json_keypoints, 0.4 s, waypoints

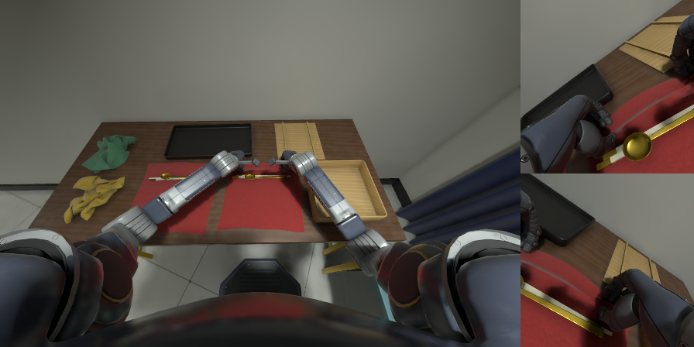R 556 -107 14, 4 10 -99, 100 0 4, 16, tips 16 34 123, 21 65 124, 4 67 124, -12 64 121, -27 66 109. L 554 83 14, 3 -10 -99, -100 1 -4, 17, tips 16 -34 123, 21 -64 124, 4 -67 124, -12 -64 122, -28 -66 110. Base. Head 0 57. Camera 102 0 675, 54 0 -84, 0 -100 0
{"right": {"points": [552.0, -119.6, 133.4, 538.1, -107.4, 13.4, 574.4, -107.5, 14.7], "thumb": [15.6, 34.4, 122.6], "index": [20.8, 64.5, 124.4], "middle": [4.4, 66.9, 124.1], "ring": [-12.5, 64.1, 121.5], "little": [-27.2, 66.4, 109.4]}, "left": {"points": [550.2, 95.4, 133.1, 535.8, 83.6, 13.1, 572.7, 83.3, 14.4], "thumb": [16.0, -33.9, 122.7], "index": [20.8, -64.2, 124.4], "middle": [4.4, -67.4, 124.0], "ring": [-12.2, -64.0, 121.6], "little": [-28.0, -66.1, 109.6]}, "base": [0.0, 0.0, 0.000], "head": [0.002, 0.999]}

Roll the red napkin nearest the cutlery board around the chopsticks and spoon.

{"right": {"points": [551.5, -119.4, 131.5, 538.7, -107.3, 11.6, 572.6, -107.3, 12.8], "thumb": [15.6, 34.1, 123.6], "index": [20.8, 63.2, 124.4], "middle": [4.4, 64.9, 124.6], "ring": [-12.5, 60.8, 121.5], "little": [-27.3, 63.1, 109.4]}, "left": {"points": [549.9, 95.5, 130.1, 537.0, 83.5, 10.2, 569.8, 83.3, 11.2], "thumb": [15.5, -34.9, 122.6], "index": [20.8, -62.0, 124.4], "middle": [4.4, -64.6, 124.6], "ring": [-12.2, -60.8, 121.6], "little": [-27.4, -63.1, 109.5]}, "base": [-0.2, -0.2, 0.000]}
